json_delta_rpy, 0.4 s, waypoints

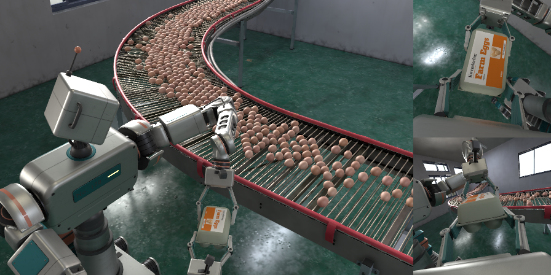R 581 121 1034, -50 87 0, 87 50 -1, 103. L 537 198 1040, 26 -47 -84, -87 -50 1, 103. Camera 1212 -642 2061, -55 64 -53, 77 64 -2

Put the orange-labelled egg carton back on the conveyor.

{"right": {"position": {"x": 0.1, "y": 0.1, "z": 0.1}, "rotation": {"roll": 0.0, "pitch": 0.0, "yaw": -0.1}, "grip": 0.87}, "left": {"position": {"x": -0.2, "y": 0.0, "z": 0.3}, "rotation": {"roll": -0.1, "pitch": 0.0, "yaw": -0.1}, "grip": 0.69}}
